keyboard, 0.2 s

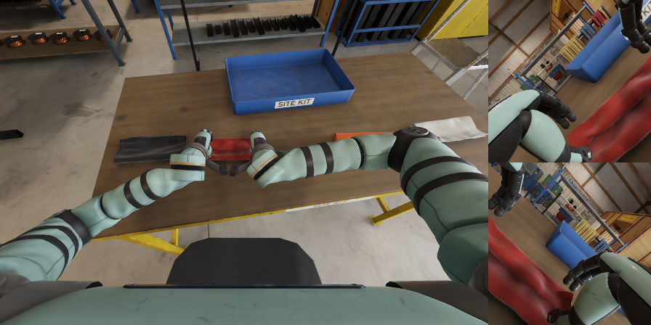R 33 501 360, -4 93 35, 1 -35 93, 37, tips 12 15 105, 18 64 105, 3 64 105. L -114 501 363, 2 93 36, 2 36 -93, 37, tips 13 -15 104, 18 -64 105, 3 -64 105. Base. Head 0 55. Camera 558, 0 86 52, 100 0 0

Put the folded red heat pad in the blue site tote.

R> r14 s8 k5 x1 L> r14 s8 k5
